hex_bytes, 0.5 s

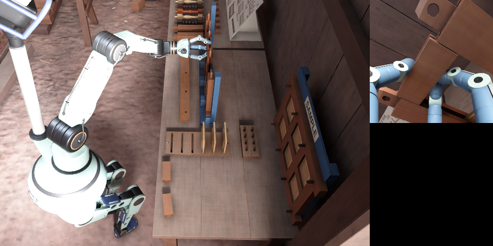R 112 1032 1192, 100 -1 -2, 1 100 -1, 24, tips 0 -32 146, 7 12 142, -8 12 142. Base. Camera 1289, 0 81 59, 100 0 0

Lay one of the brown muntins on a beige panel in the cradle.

8039E97EC7C97FF7FED468006138F981596487A7D095B880800800800
